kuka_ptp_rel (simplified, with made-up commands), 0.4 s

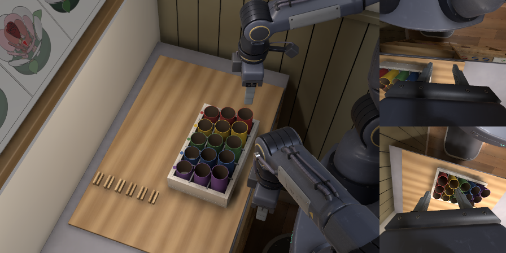R joints -18 8 -1 104 -20 74 4, 382 -182 226, 1 0 -100, -33 94 0, 62. L joints -39 2 2 124 -16 68 49, 260 91 190, 0 0 -100, 0 100 0, 50. Torso joints 500. Base. Camera 235 605 1183, 21 -54 -82, -94 -34 -1

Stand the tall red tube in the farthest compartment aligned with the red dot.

END
